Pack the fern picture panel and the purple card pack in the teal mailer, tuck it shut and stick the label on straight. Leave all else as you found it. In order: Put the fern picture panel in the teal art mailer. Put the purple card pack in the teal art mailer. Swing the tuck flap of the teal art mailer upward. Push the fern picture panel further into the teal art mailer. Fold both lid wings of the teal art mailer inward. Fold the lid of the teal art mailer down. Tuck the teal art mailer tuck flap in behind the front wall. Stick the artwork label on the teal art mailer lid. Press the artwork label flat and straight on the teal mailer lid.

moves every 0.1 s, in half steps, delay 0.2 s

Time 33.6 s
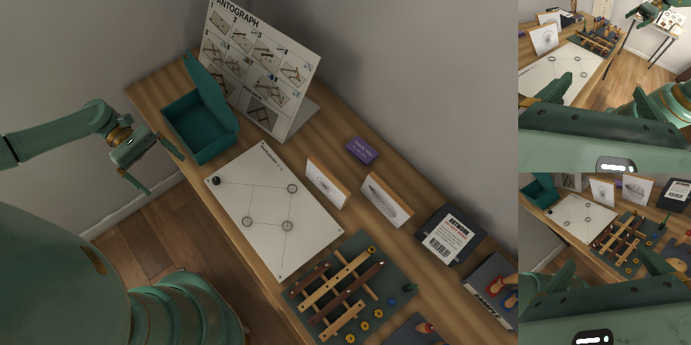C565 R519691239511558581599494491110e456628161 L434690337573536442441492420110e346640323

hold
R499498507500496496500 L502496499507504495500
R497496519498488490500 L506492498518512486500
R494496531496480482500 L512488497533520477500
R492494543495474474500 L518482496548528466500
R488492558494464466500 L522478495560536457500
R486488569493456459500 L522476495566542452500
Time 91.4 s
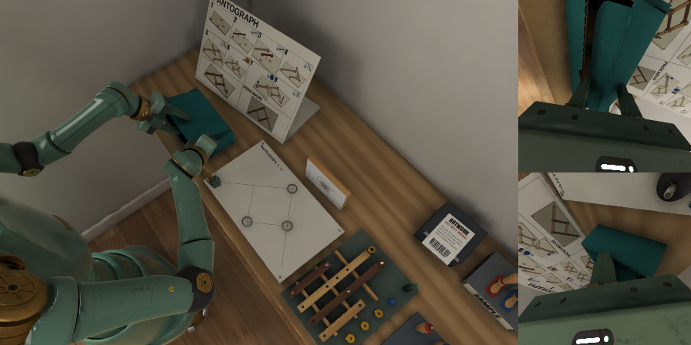C565 R455722380521566572438566457000e458681270 L431717394559580512567444549045e336693354

R499510498 L484514487490500513519
R499500498 L487526490502500499500
R499488498 L491536493510500487500
R504470494 L492536497513500484500
R510452487 L495532498511500486500
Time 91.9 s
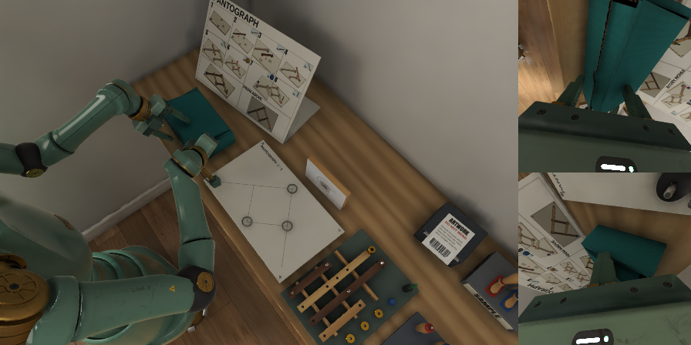C565 R455721380520567571438565456000e458681270 L427722391555583509569449551069e335694351

R515442478499500498500 L497524499507500491500
R518438477498498496500 L499514498
R516438482496496491500 L499496498501500497500
R511440491495496485521 L498478501
R506446498494494481500 L495448513502502495500
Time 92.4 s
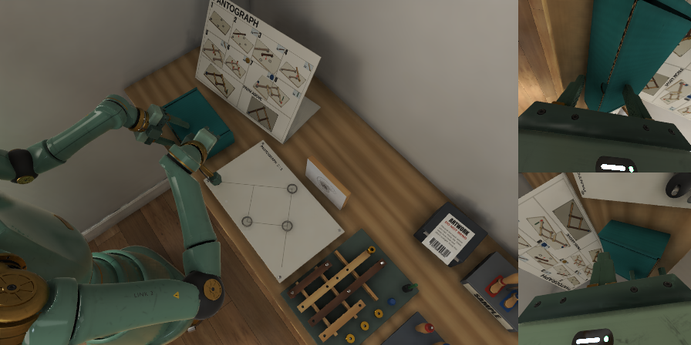C565 R459706375522567571441567455000e465675266 L427726391562578514564440548068e329697350

R501454502493494479525 L490428526505502491505
R500458504493494479500 L480424548504502489500
R500458504493494479511 L472428567502504488504e487486541
R500458504493494479500 L469430574502506488500e487482545
R500458504494492481509 L469430574503506488504
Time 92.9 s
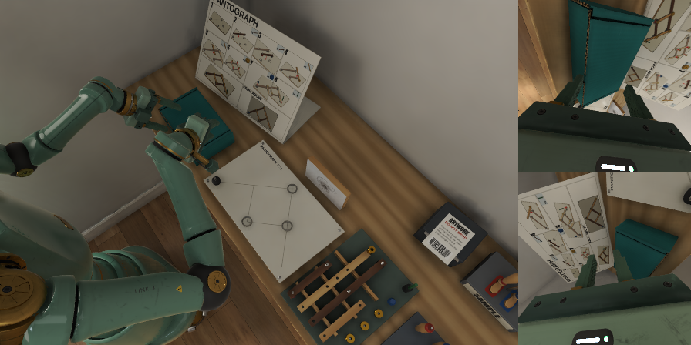C565 R460693375531566568458574447042e467670271 L422709401568572515561434545078e327695356

R500460504494494481500 L467430575503504488500
R500462504494494481505 L468434573503504488500
R500468504495496485500 L474446559502504488500
R501478502497496488500 L482458543501502493500
R500488500 L490476522
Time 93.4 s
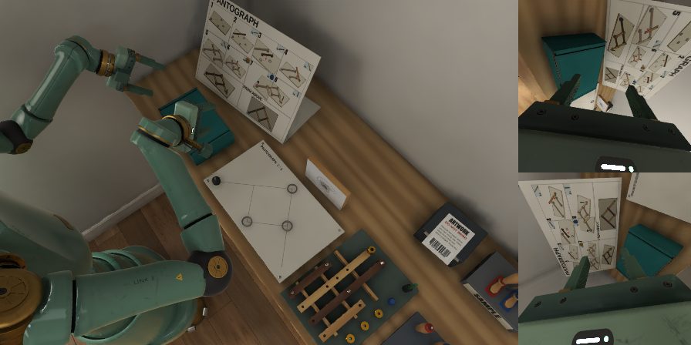C565 R460682377538564566474577441056e468665277 L414691420576564513555427540082e323688370

L496492506501500497500
hold
L499500498500500500500
hold
hold
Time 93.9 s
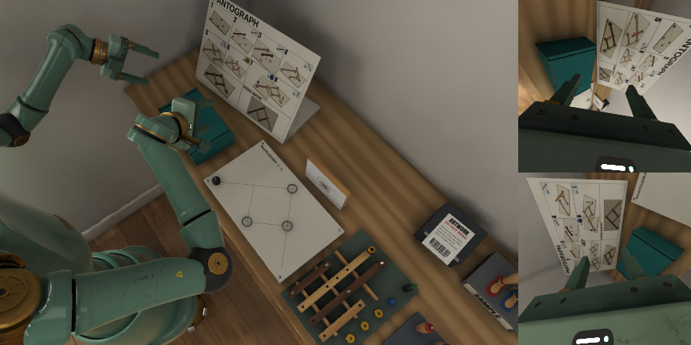C565 R460681377539563567477577440056e468665277 L413688423577562513554425540082e322687372

B502498497
B505493491
B509488484
B513484478
B516480473
B518476469
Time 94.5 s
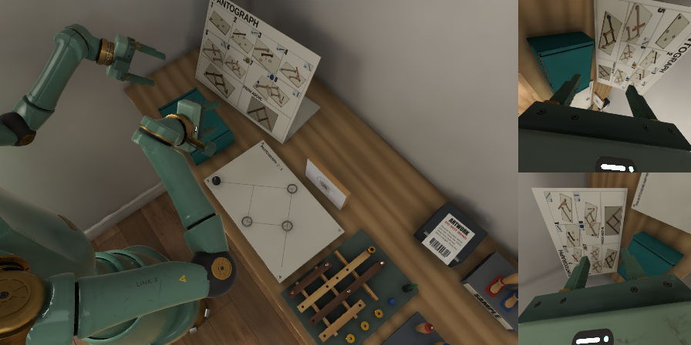C565 R468681373542563565475577441056e474665272 L423688421578562510555425538082e333687374

B520473465
B522470461
B524468458
B525467457
B525466457
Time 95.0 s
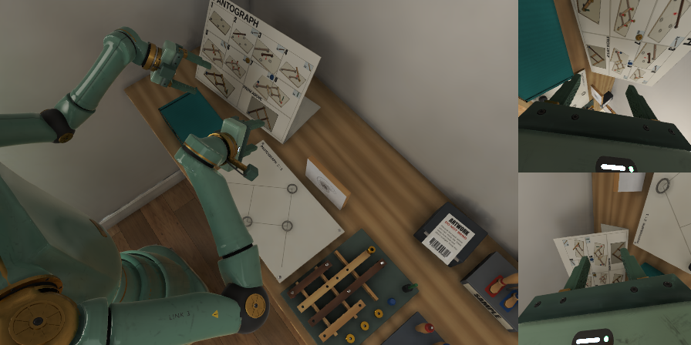C565 R498681356550563559467577445056e491665254 L459688409578562500560425530082e365687374

B524467458
B522469460
B521471462
B520474466
B518477470
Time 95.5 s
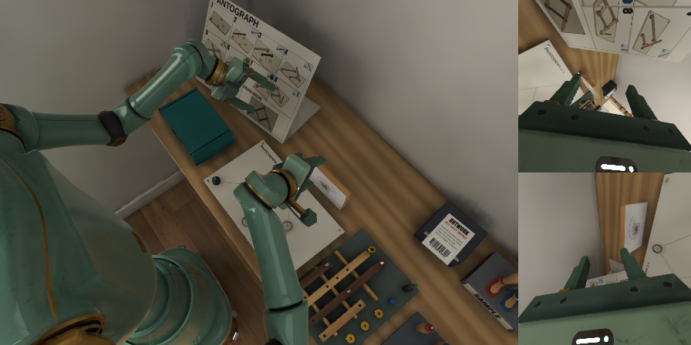C565 R530681330559564550459577451056e507665231 L501688389577563487564426520082e401687369

B514482476
R496498500 B511486481
B507490487
B503495494
hold
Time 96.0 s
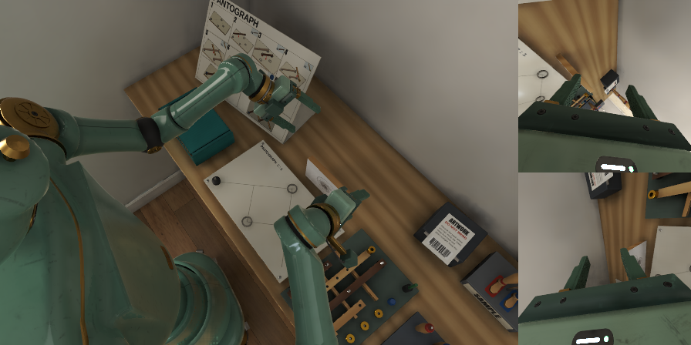C565 R547681312563563544454577455056e514665217 L524688373575563480565426514082e421687364

hold
hold
hold
R519510489
R539522483
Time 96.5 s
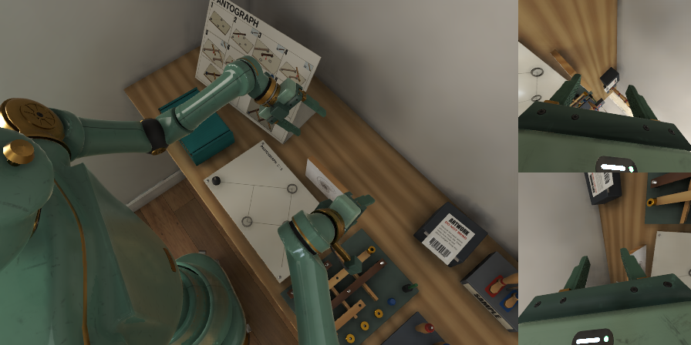C565 R548681311564563544454577456056e514665217 L525688373575562480565426514082e421687364

R557534475502502499500
R570542470502502499505
R576546465
R575544467502500499500
R573544468
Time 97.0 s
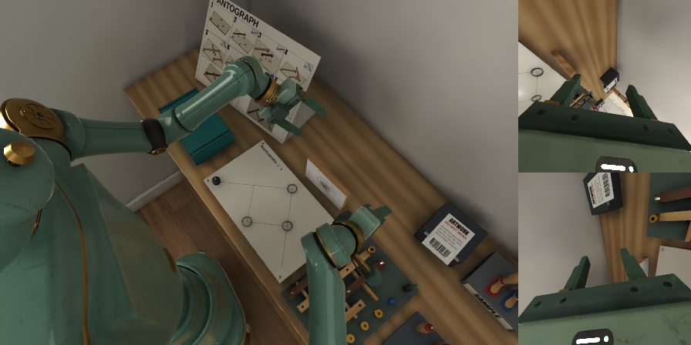C565 R562689305564563544454577457056e514664210 L525688372575562480565426514082e421687364

R574544470502502499500
R572544475
R567544479502500499500
R556538484
R543528488
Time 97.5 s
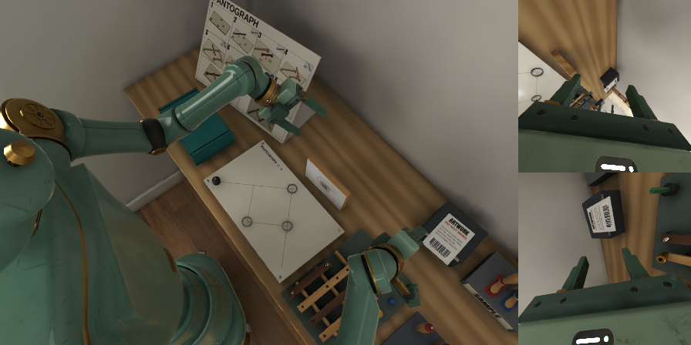C565 R583702298564563544453578458061e514664209 L525688373575562480565426514082e421687364

R523514492
hold
hold
hold
R500500500
